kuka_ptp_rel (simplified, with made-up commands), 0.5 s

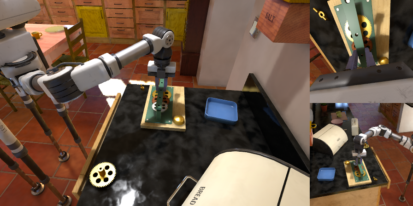R joints 24 108 -84 80 -73 99 -44, 780 173 107, 0 0 -100, 98 20 0, 23. Torso joints 577. Base. Camera 943 -419 546, -23 72 -65, 95 31 0

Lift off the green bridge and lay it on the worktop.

PTP_REL {A1 12.20, A2 -0.98, A3 3.08, A4 17.67, A5 1.51, A6 -2.61, A7 5.59}
GRIP(0.0)
